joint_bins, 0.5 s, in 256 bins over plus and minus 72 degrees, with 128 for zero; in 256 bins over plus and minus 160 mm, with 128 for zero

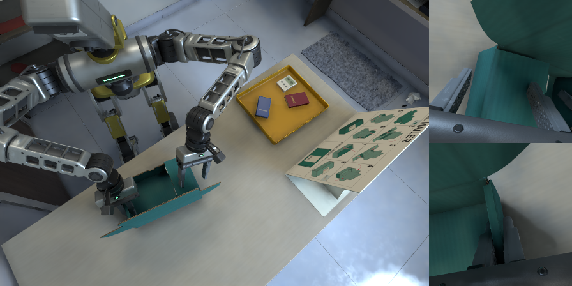R joints 127 23 -125 98 -88 56 70, 543 -93 39, 50 2 -86, 5 -100 0, 9. L joints 118 45 -104 103 -85 60 68, 529 128 98, 49 -31 -82, 5 -92 38, 73. Torso joints 237. Base. Camera 715 84 854, -33 19 -92, 38 92 5

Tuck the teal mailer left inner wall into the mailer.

128 128 128 128 128 128 128 10 130 113 118 127 118 136 135 148 129 128 128 128
